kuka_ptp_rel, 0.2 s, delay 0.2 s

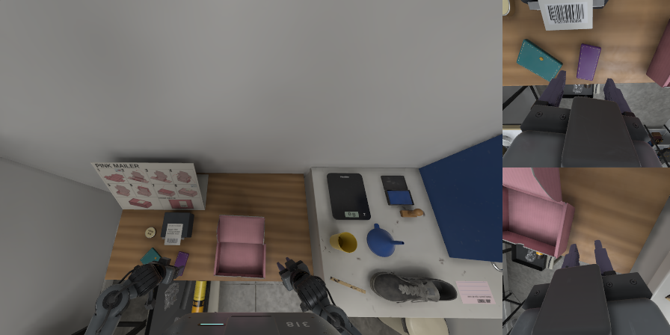R joints -49 31 -33 126 13 -51 7, 117 -134 921, 24 21 -95, 41 -91 -10, 32. L joints -55 22 11 122 -41 -58 35, 105 329 900, 3 1 -100, -24 -97 -2, 74. Torso joints 641. Base. Head 0 69. Camera 216 0 1748, 36 0 -93, 0 -100 0

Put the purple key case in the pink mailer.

L: PTP_REL {A1 3.21, A2 0.73, A3 -4.36, A4 -6.79, A5 6.84, A6 2.77, A7 -4.88}
